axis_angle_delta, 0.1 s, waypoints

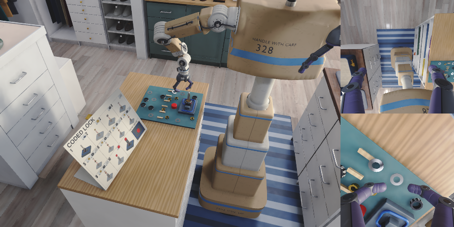R -113 -456 36, 0 0 -100, -56 83 0, 39, tips 0 -28 130, 0 27 131. L 396 82 616, 1 0 -100, 0 -100 0, 126, tips 0 75 146, 0 -74 147. Base. Camera 1119 -258 1062, -69 -16 -70, -22 98 -1

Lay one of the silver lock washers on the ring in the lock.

right position: 0.0 0.0 -0.6; rotation: -0.20 0.14 -0.97 0.6; gripper: 3.8; thumb: 0.0 0.1 0.0; index: 0.0 -0.1 0.0
left position: 0.0 0.0 0.0; rotation: 0.17 0.98 0.06 0.8
base: 0.0 0.0 0.1
